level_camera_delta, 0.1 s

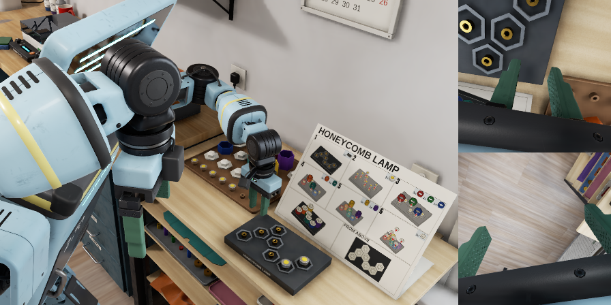R -90 428 476, 0 100 0, 15 0 99, 110. L 116 842 992, 1 100 -1, -66 1 75, 33. Base. Camera 927, 2 55 83, 100 -4 0

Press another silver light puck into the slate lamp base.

R500500500 L481502548500500500500
